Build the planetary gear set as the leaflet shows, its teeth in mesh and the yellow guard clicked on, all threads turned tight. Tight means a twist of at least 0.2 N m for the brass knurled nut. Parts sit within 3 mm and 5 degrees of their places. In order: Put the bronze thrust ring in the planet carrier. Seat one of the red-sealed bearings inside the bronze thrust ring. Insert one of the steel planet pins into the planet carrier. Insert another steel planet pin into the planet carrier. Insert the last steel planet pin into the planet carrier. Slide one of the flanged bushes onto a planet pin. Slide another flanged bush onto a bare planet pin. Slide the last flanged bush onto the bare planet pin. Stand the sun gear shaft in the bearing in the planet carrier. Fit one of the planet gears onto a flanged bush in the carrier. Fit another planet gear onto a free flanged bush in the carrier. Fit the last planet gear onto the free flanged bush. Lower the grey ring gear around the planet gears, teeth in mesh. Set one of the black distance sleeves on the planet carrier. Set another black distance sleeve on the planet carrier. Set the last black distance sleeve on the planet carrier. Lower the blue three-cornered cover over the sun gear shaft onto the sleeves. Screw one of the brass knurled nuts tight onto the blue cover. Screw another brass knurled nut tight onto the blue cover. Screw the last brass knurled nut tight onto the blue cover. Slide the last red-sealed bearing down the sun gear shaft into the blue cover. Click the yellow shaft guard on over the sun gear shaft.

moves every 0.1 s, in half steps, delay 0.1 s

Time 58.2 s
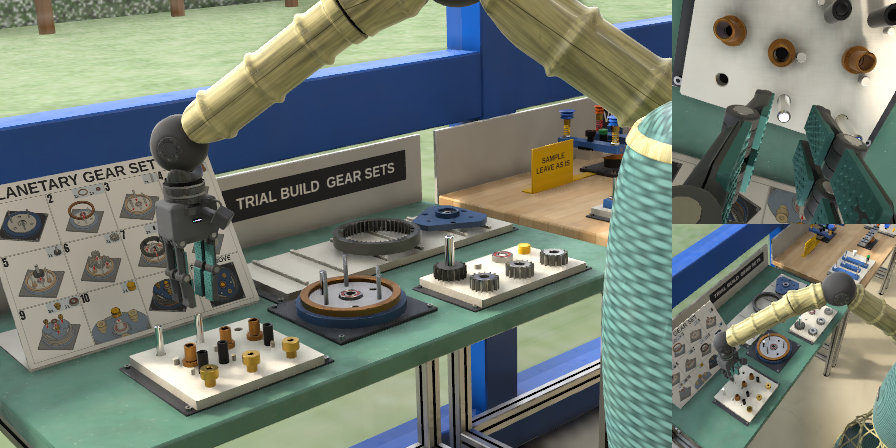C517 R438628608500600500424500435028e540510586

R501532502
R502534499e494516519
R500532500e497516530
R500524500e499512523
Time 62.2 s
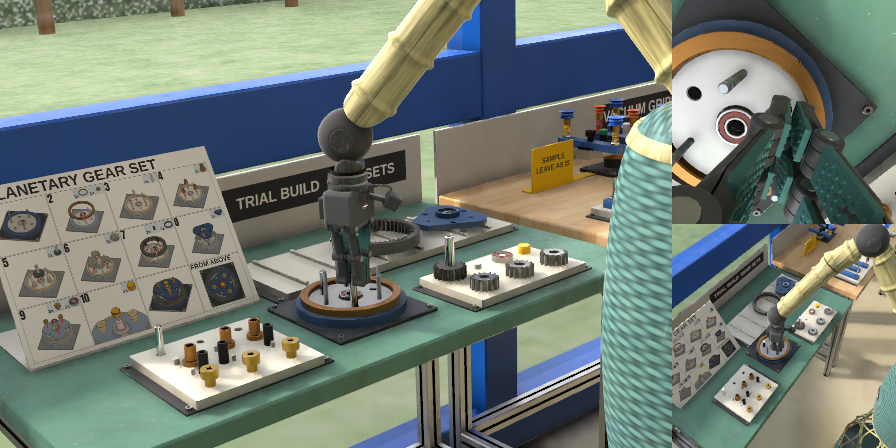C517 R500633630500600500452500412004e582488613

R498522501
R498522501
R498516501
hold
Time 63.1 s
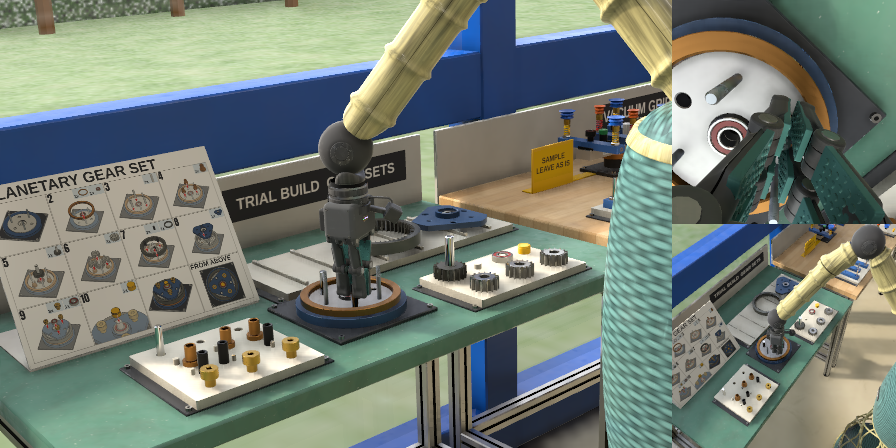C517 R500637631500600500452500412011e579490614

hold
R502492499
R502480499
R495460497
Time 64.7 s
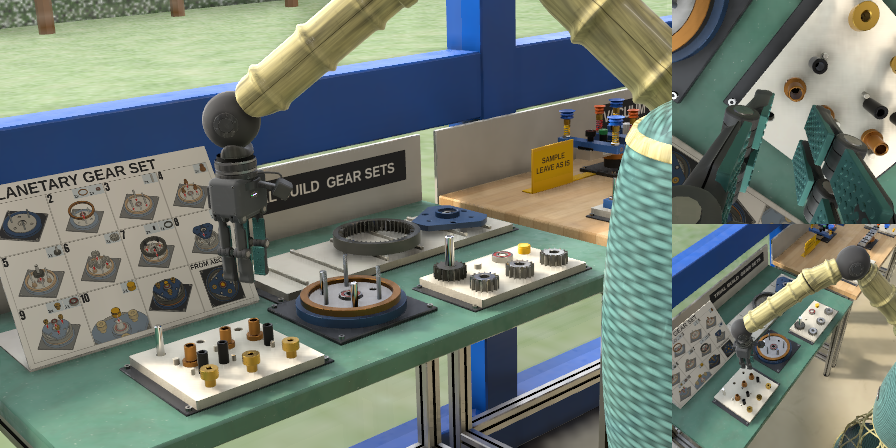C517 R456620611501600500452500412028e556499599

R403510456e433556470
R406514458e435560471
R411518462e441562473
R431520470e453554478
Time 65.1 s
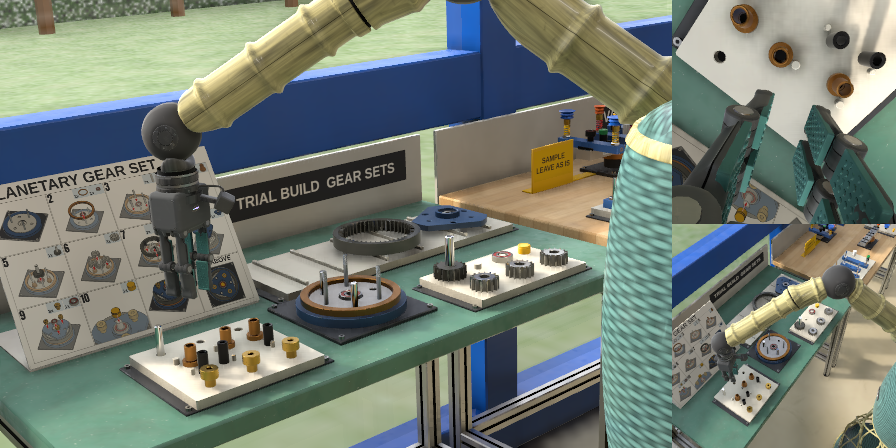C517 R435623602501600499452500412028e542511593

R461522484e471536489
R483516493
hold
R499500498
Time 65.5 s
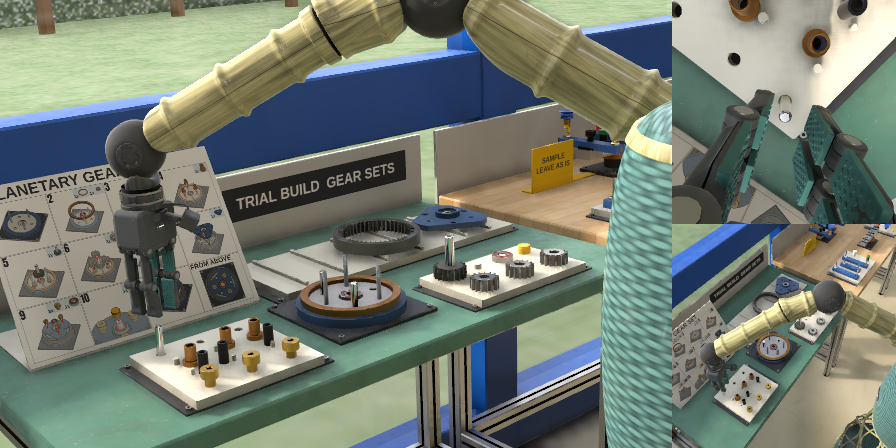C517 R424627597501600499452500412028e534520590

hold
R500500500
R501504502
R501510502
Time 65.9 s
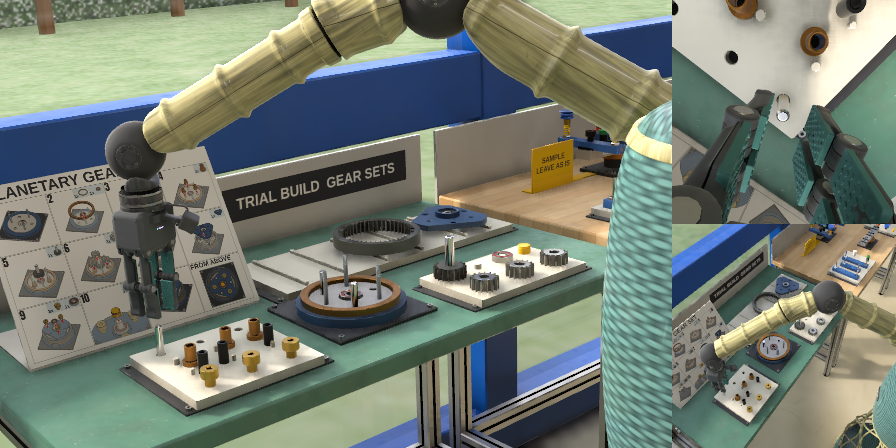C517 R424627597500600500452500412028e534520589

R500520500
R502530499
R502534499
R500532500
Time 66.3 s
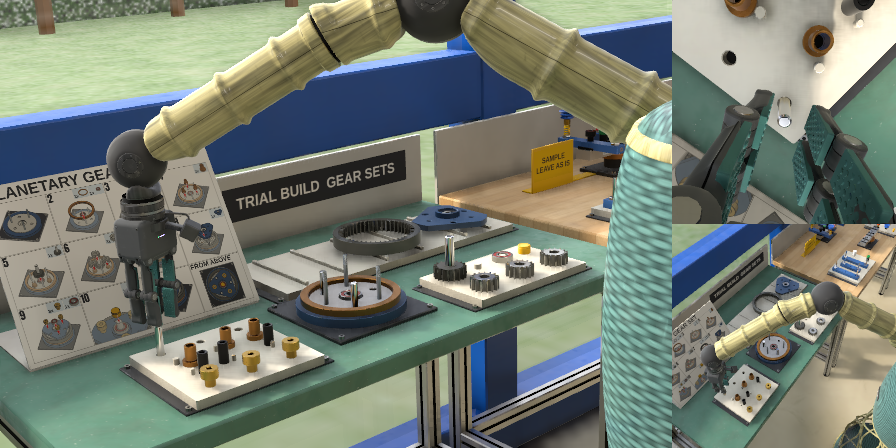C517 R424631597500600500452500412028e533522590

R500528500
R500520500
R502512499
hold
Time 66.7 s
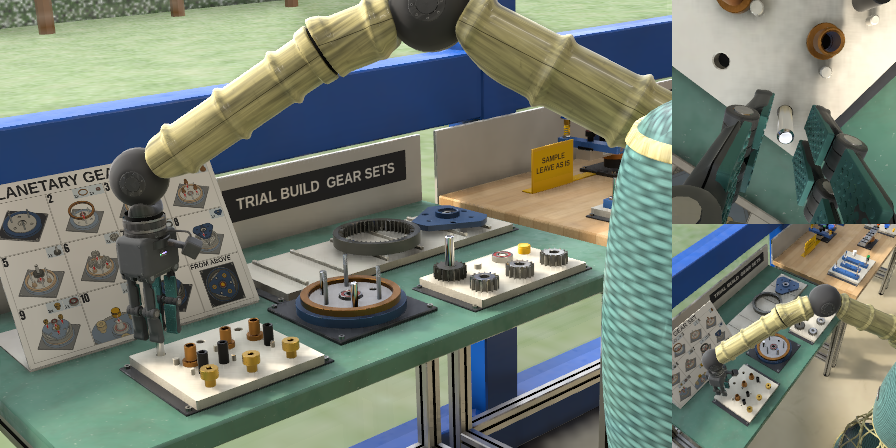C517 R424637597500600499452500412028e531525590

R500502500
R500500500500500500472
hold
hold
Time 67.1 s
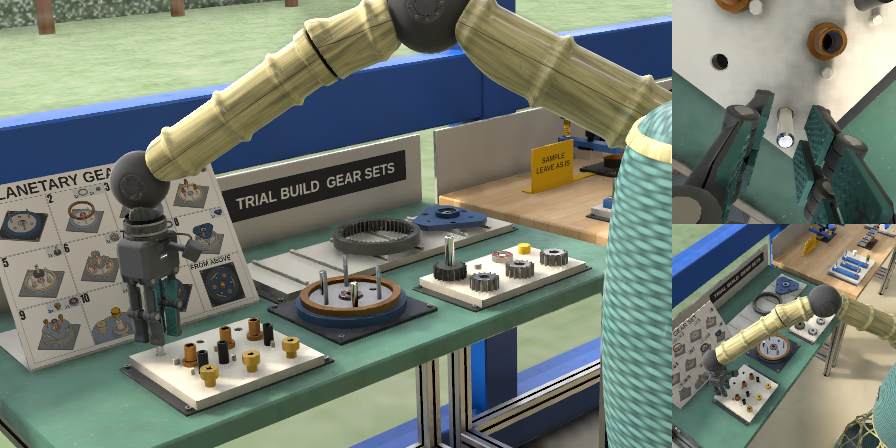C517 R424638597500600499452500412025e531525590

hold
hold
hold
R500488500
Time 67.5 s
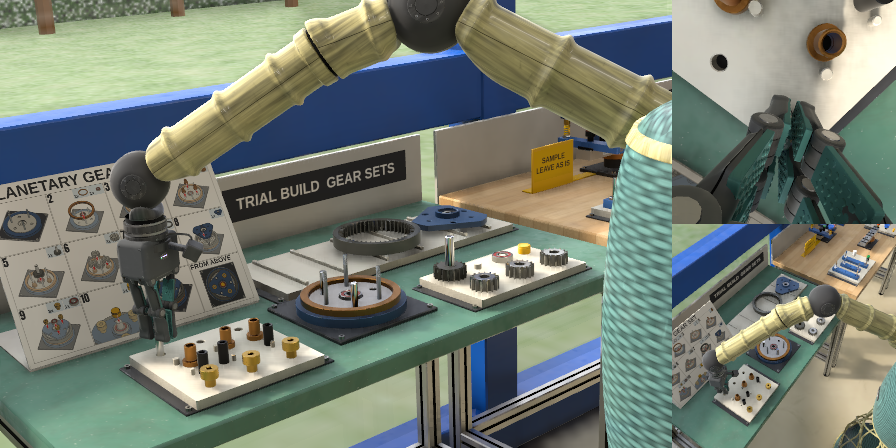C517 R425638597500600499452500412004e531525590

R500474500
R503458501
R511450507
R537450521501498502500
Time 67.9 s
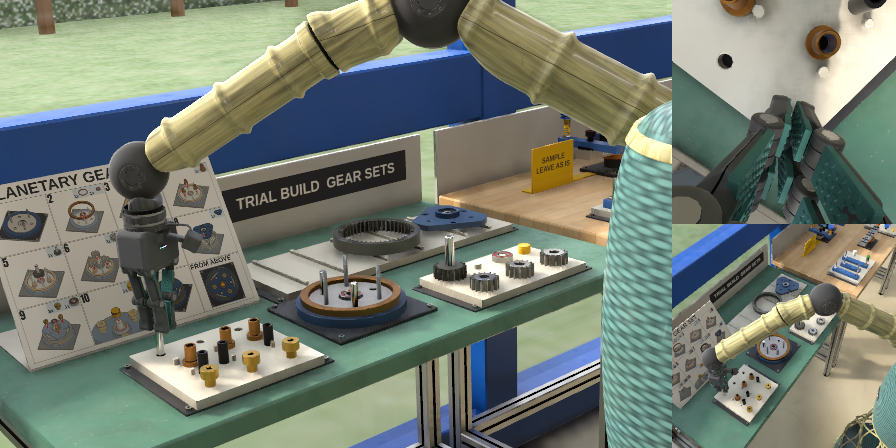C517 R425633597500600499452500412004e532522590

R564456540500494500500
R583460552500492500500e565438544
R587464553499492498500
R587468553499492498500
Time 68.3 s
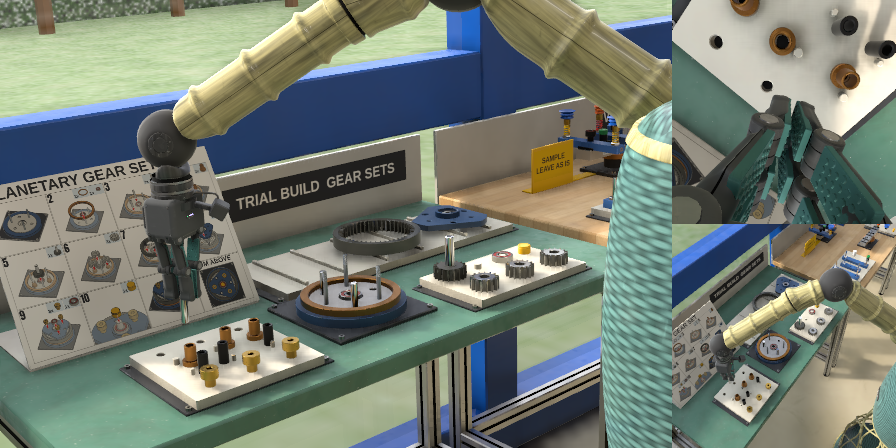C517 R437624605499600500456500410004e543510595

R588470555499492498500
R591472558499492498500
R592474560499492498500
R591476558499492498500
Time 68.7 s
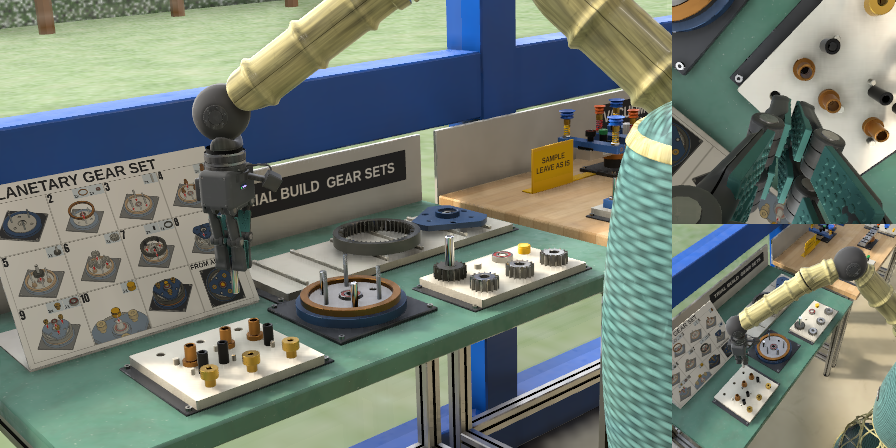C517 R456617617499600500461499408004e559498604

R590478556502492499500e577466542
R591478558502492499500
R591482558499492498500
R589498559499492498500
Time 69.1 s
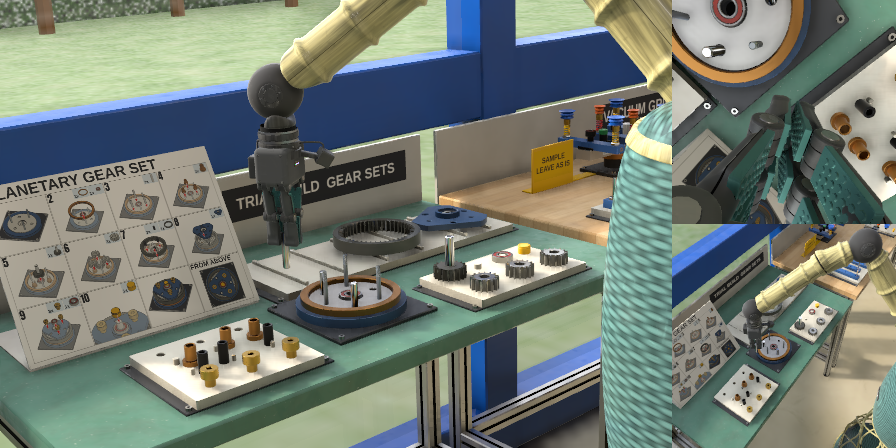C517 R476612630499600500467500406004e577490613

R587516557501492497500
R581538553501494497500
R575556547500494500500
R567564543500494500500
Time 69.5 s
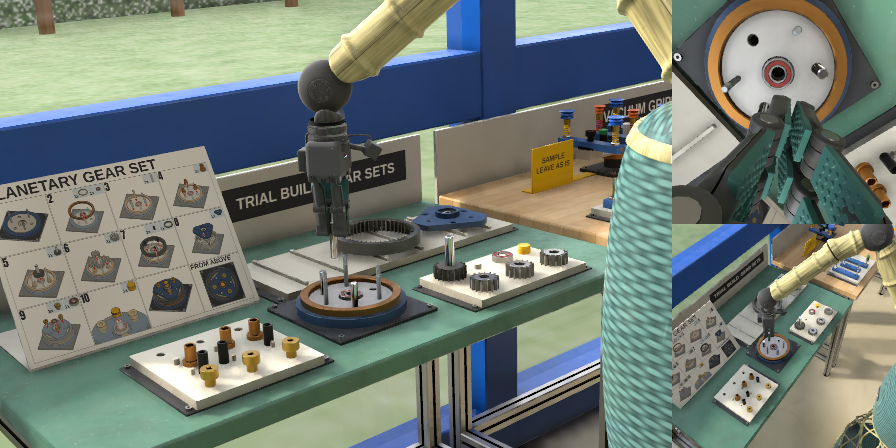C517 R495615642500600500472500404004e590488621

R561562537500494500500e522518539
R540548525e510516528
R521532512e499512515
R507516502e496506506
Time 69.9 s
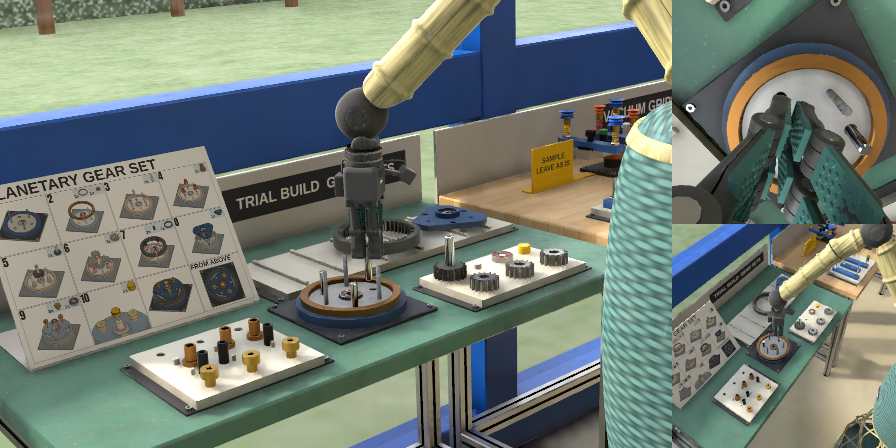C517 R507629650499600499476499403004e595491629

hold
R500498500
hold
hold
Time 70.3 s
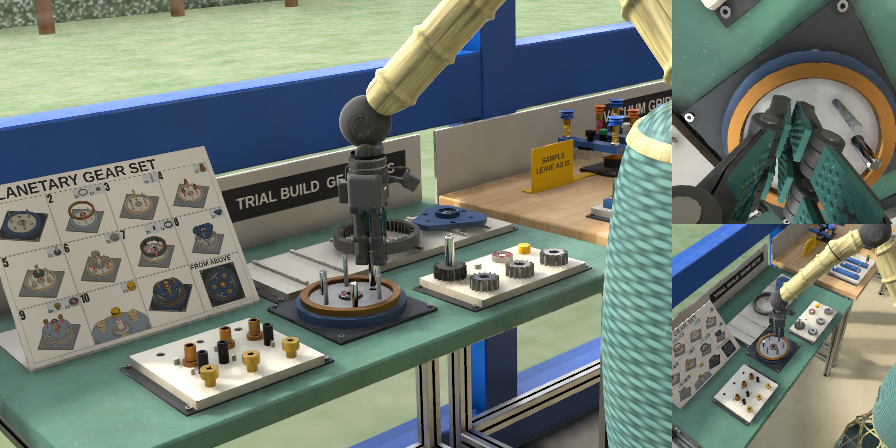C517 R508631650499600500476500403004e595492629

R497504499
R498508501
R500510500
R500512500
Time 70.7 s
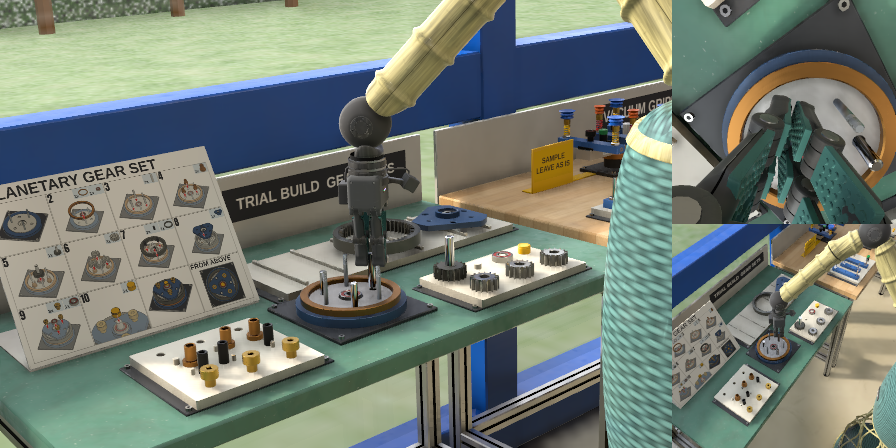C517 R508632650499600500476499403004e594492630

R499516498
R500522500502500499500
R498524501
R497514499
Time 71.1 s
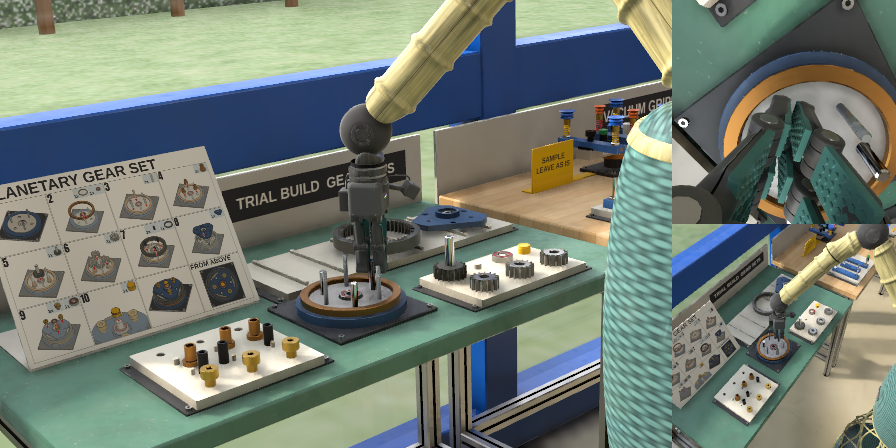C517 R508635650500600500476500403004e592494630

R498504501
hold
R498500501
hold
R498500501500500500514
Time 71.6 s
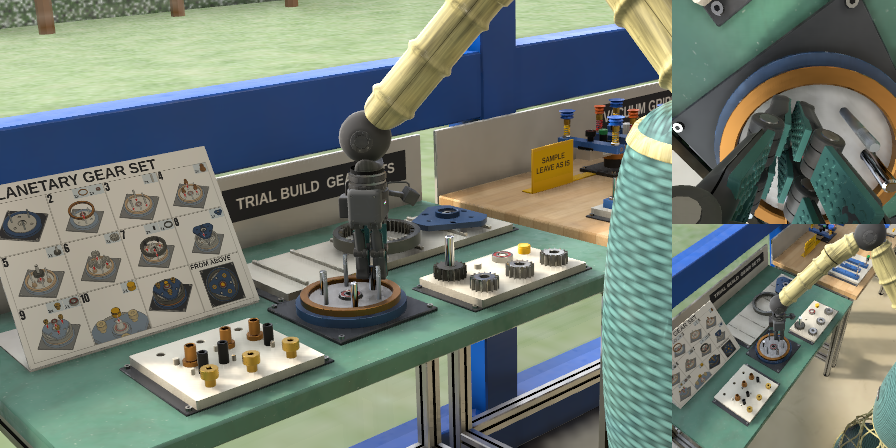C517 R508637650500600500476500403004e591494630

hold
hold
hold
R502496499
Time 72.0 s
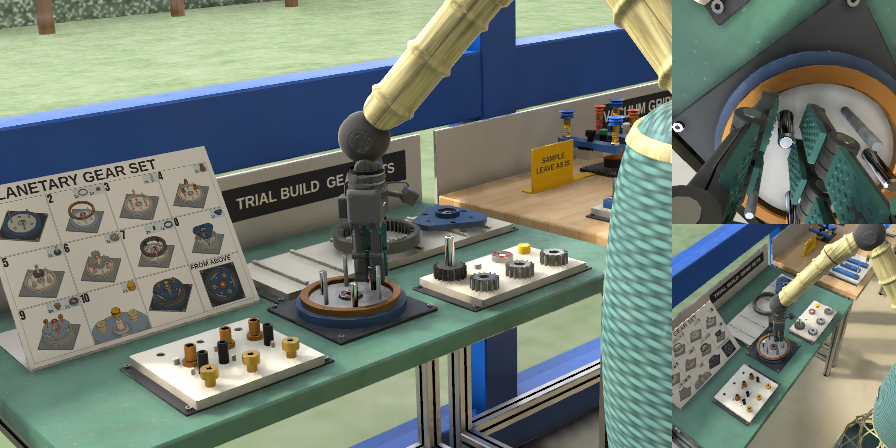C517 R508637650500600500476500403020e591495630

R500486500
R499472498
R496448495
R487430487500504500516
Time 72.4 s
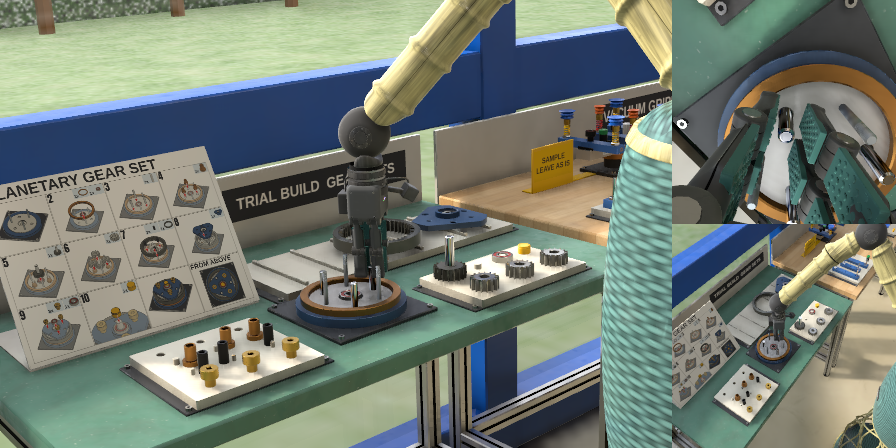C517 R508634650500600500476500403020e592493630

R470438472500510500500e503478472
R449458456500516500500e475486462
R432478443500522500500e448492452
R424488437500526500500e435498446
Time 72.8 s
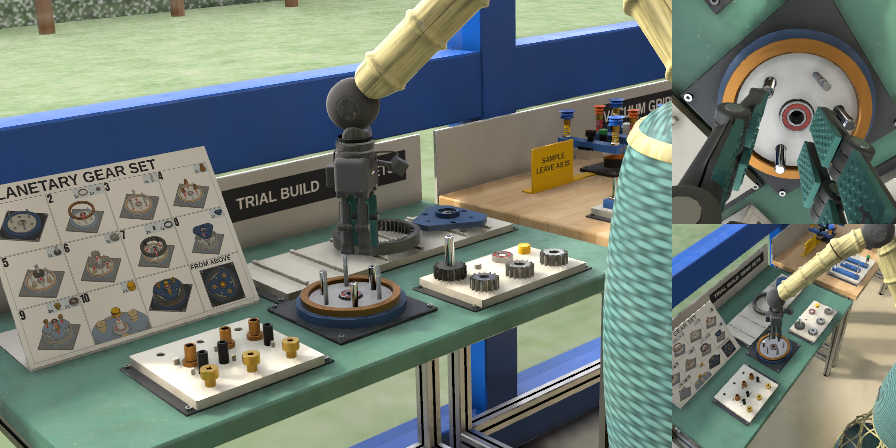C517 R502622645500600500469500405036e593488623

R425494432500526500500e433502444
R425498434500526500500e433506444
R423504435500526500500e431510445
R423512433500526500500
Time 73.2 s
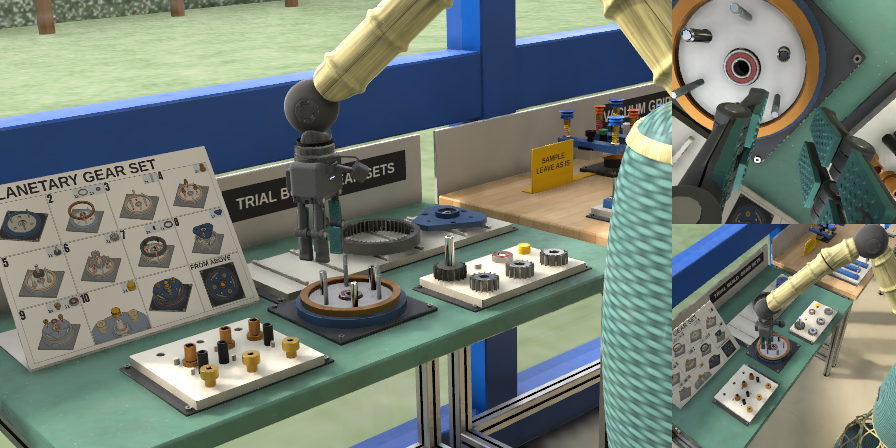C517 R485620631500600500451500413036e578489611

R425522434501526502500
R425526434499524503500
R432530441499522503500
R441532450500520500500
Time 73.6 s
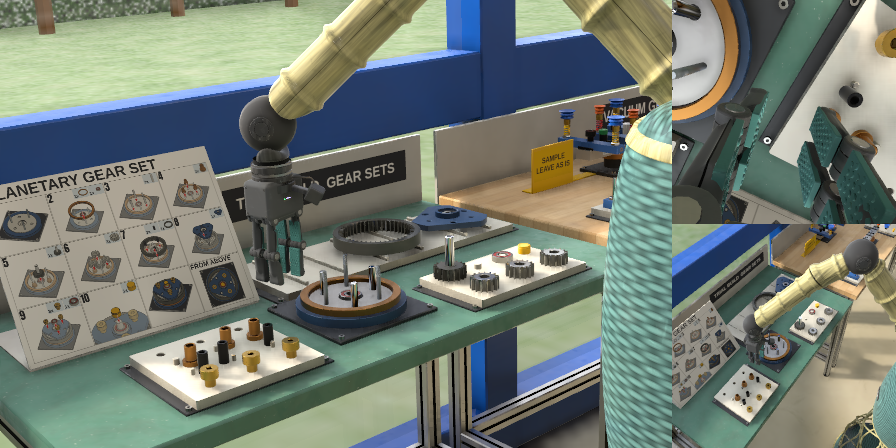C517 R469624616500600500435500424036e562493599

R462530468500514500500
R482524485
R496512495499502503500
R499502498
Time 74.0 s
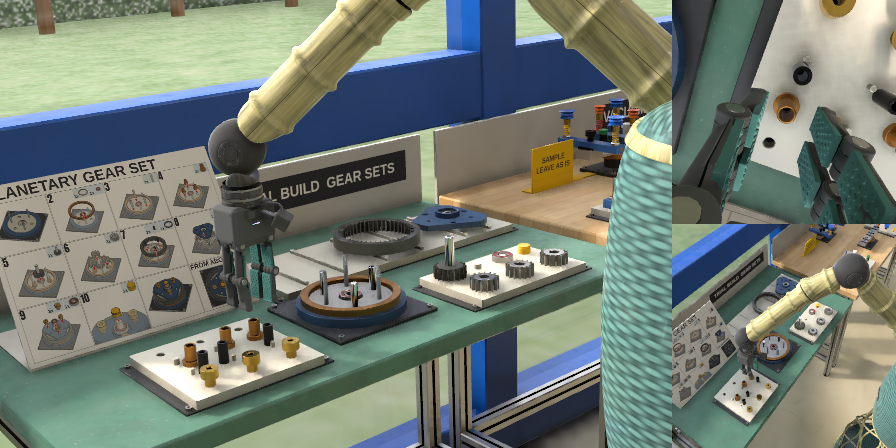C517 R460631609501600500428501431036e553499592

hold
R499500498
R501500502
hold
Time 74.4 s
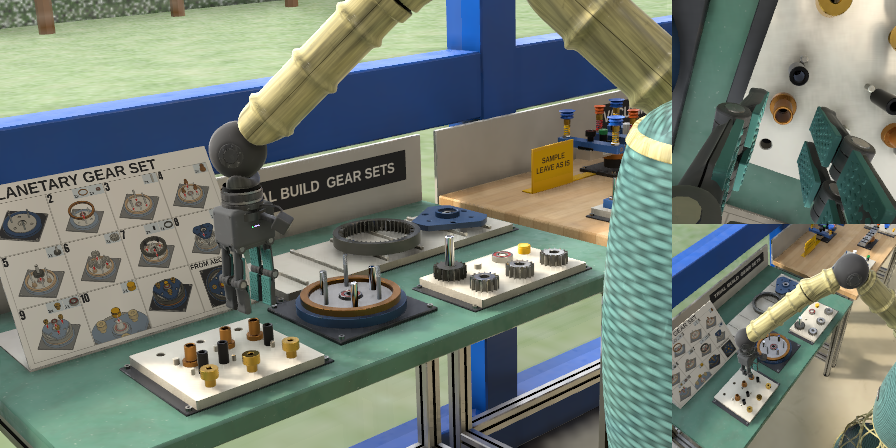C517 R460631608500600500427500431036e553499592

R501500502
R503500501
hold
R501500502
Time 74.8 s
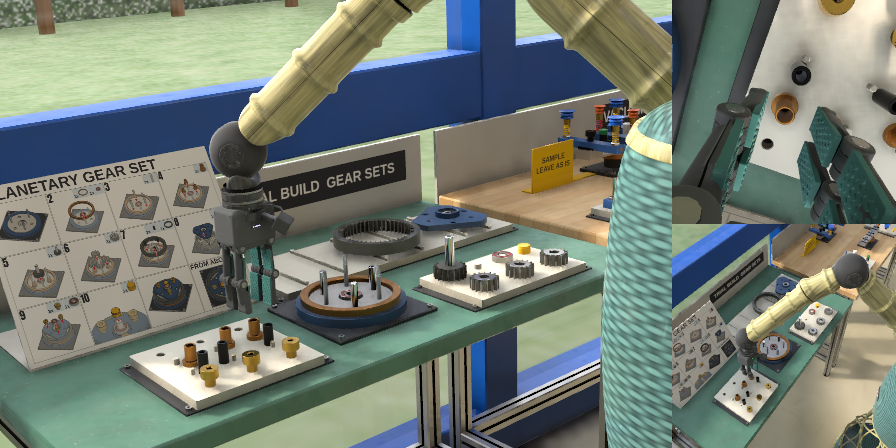C517 R460631609500600499428500431036e553499592

hold
hold
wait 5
R499500496
hold
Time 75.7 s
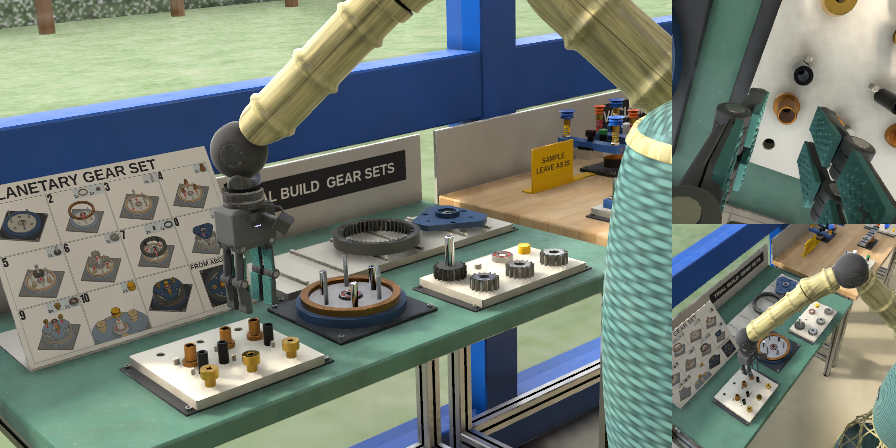C517 R460631609500600499428500431036e553499593

hold
hold
R502504499
R502512499
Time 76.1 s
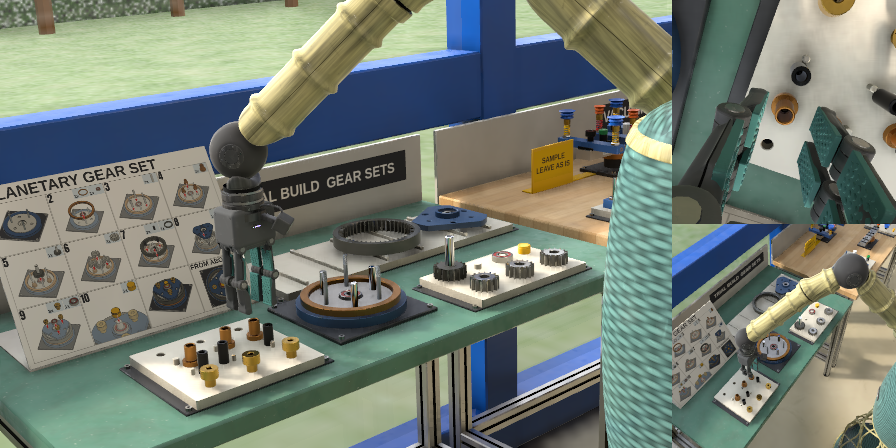C517 R460632609500600499428500431036e553499592

R499524498
R499530498
R500530500
R502528499
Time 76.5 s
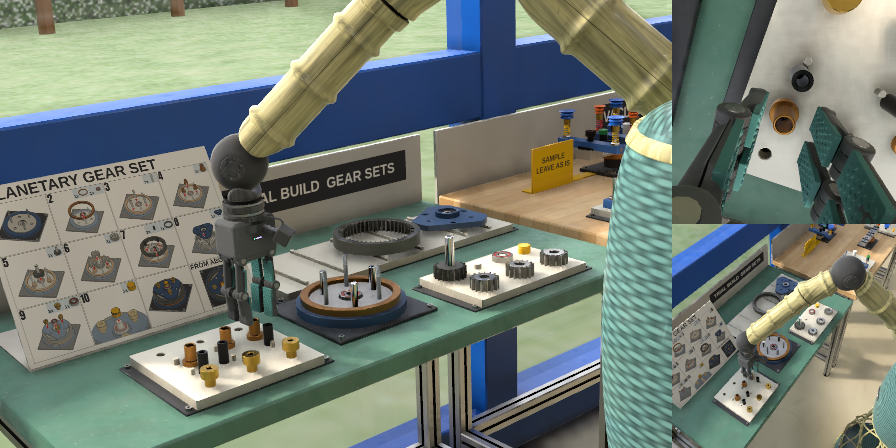C517 R460637609500600499428500431036e551501593

R502522499
R500514500
R500506500
R500502500
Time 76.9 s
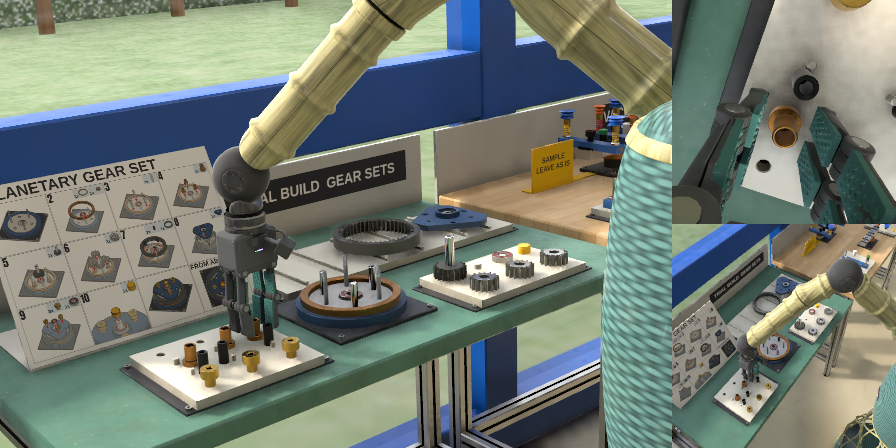C517 R460641609500600499428500431036e549503593

R500500500500500500471
hold
hold
hold
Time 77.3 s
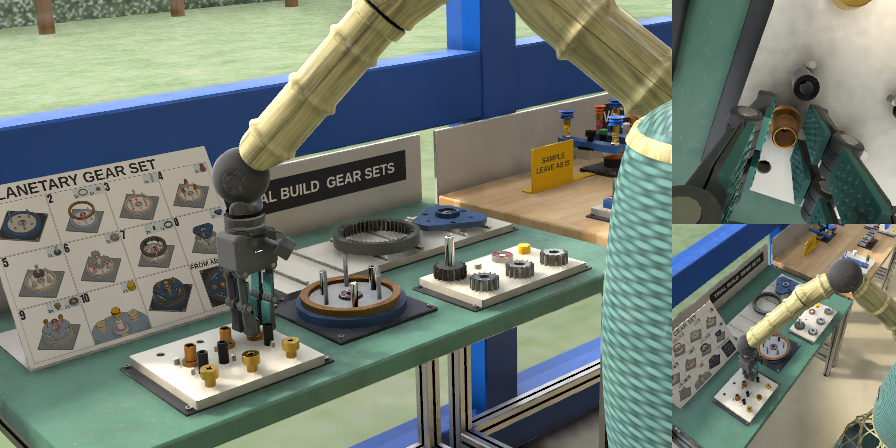C517 R460641609500600499428500431015e548503593

hold
hold
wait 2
R500490500e505496503
R502478499e511490501
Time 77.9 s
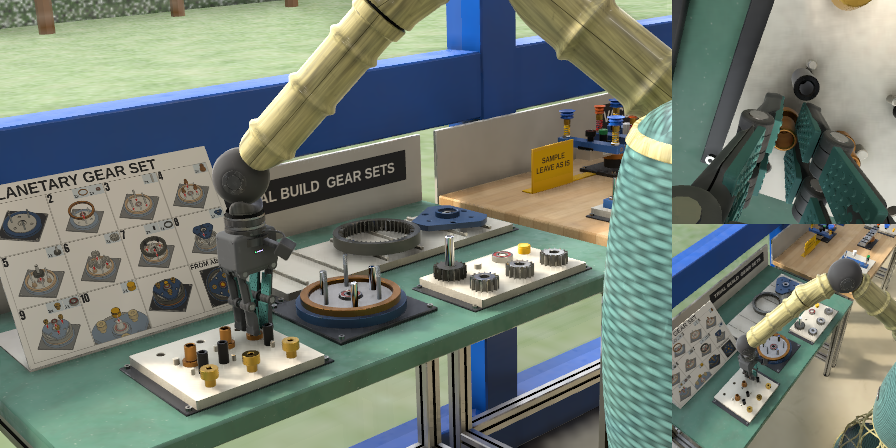C517 R460641609500600499428500431014e548504593

R502464499e516482499
R507456502502498499500e523478499
R528458514502488499500e538470513
R551460527500478500500
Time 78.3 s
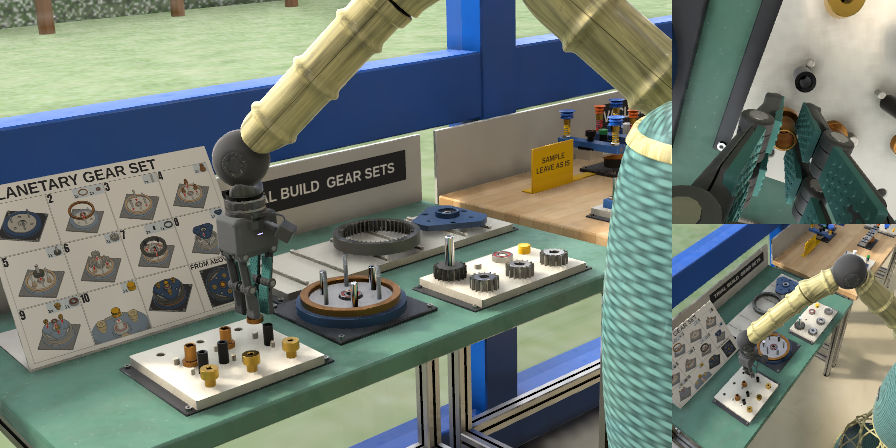C517 R461633609500600500429500430014e552500593

R567464537498470501500
R573470541499468498500
R572474539499466498500
R572476537499466498500
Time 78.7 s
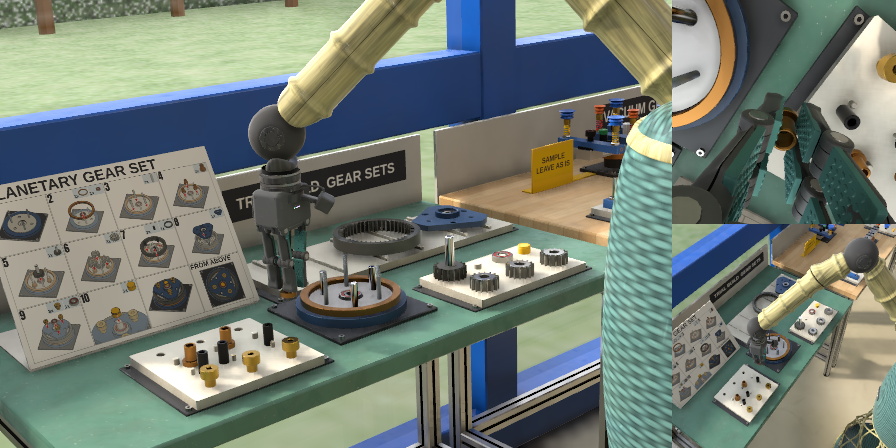C517 R476626617500600500446500416014e565492601

R577480542500466500500
R575486542500468500500
R570498538499468498500
R562510534501472497500
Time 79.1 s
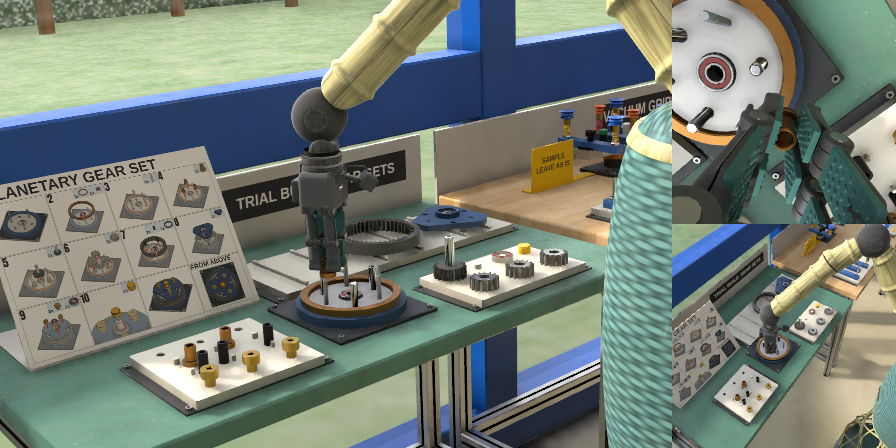C517 R492623626499600499469499405014e581487612

R544518523502480499500
R523516511500490500500
R508510504499496498500e504506513
Re501504508
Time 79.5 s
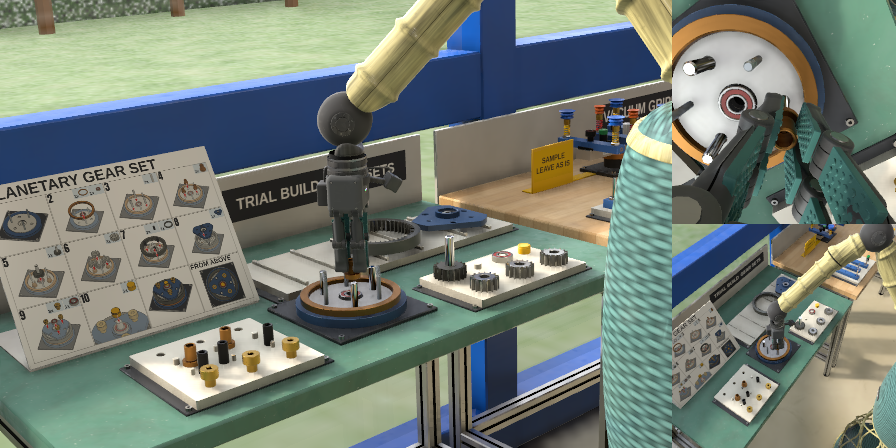C517 R500626630500600499481499402014e588487618

hold
hold
R501506497501500502500
R501512497
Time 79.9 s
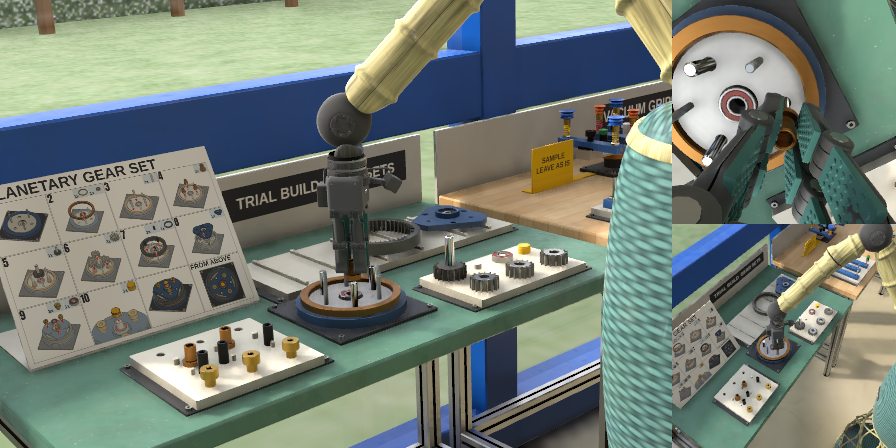C517 R500626630500600500482500402014e588488619

R501514497
R500514500
R500520500
R500528500
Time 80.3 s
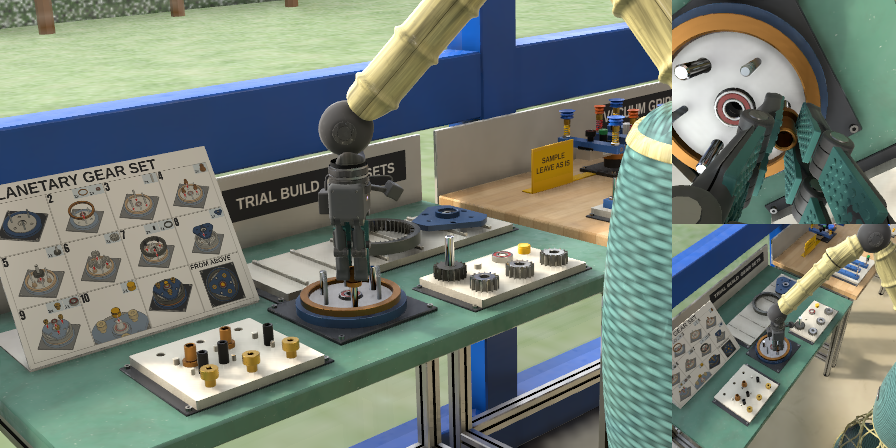C517 R500630630499600500482500402014e587489619

R500536500
R501536497
R501528497
R500518500
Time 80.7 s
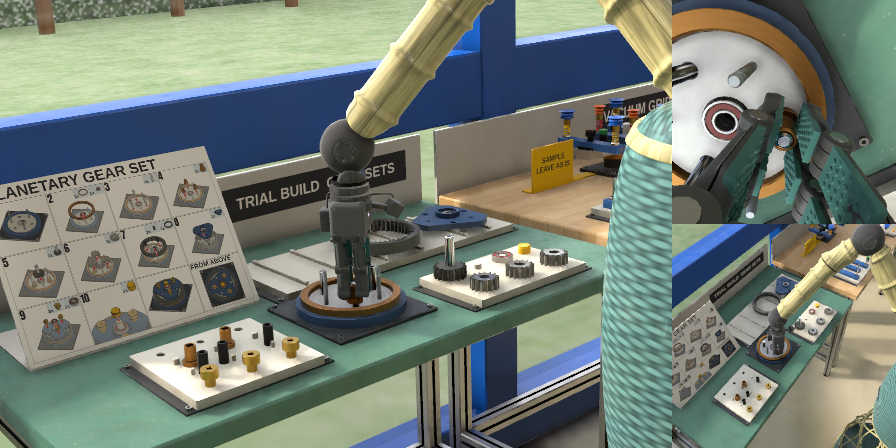C517 R500637630500600500482500402014e583492620

R500508500
hold
hold
R499502498500500500511
hold
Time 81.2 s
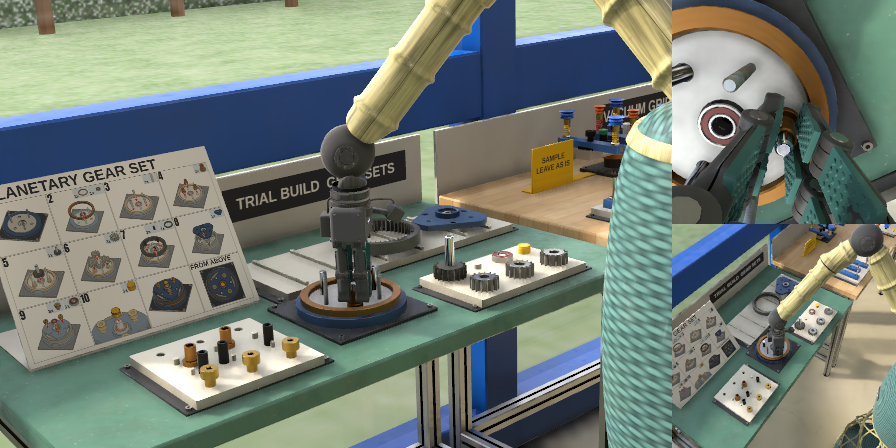C517 R500639630499600500481500402014e581492620

hold
hold
R500492500
R500478500
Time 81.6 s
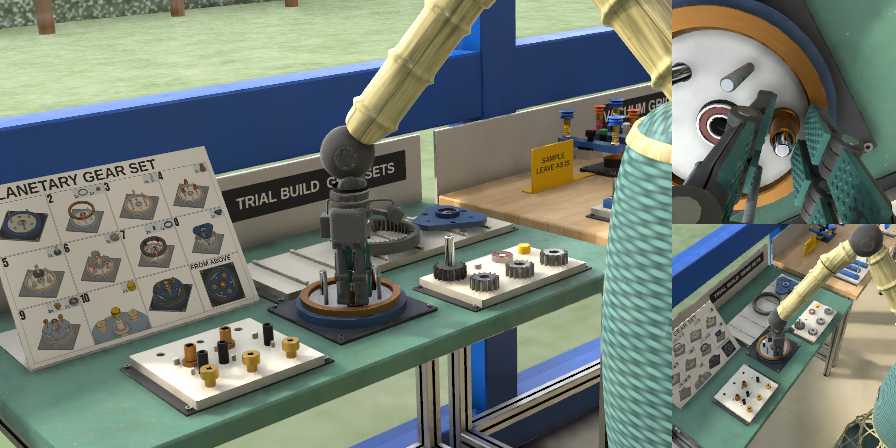C517 R500639630499600500481500402025e581493620

R497456497
R489432493e530476490
R471428482500500500511e520480483
R447442469e490490476
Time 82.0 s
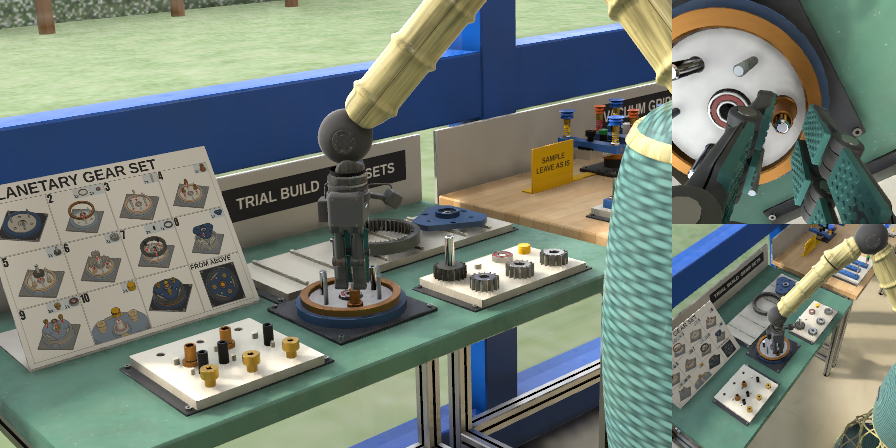C517 R499630630499600500482500402025e586489619

R425464458e461504471
R411488449e437518470
R406504447e427528470
R406510447500500500500e425532470
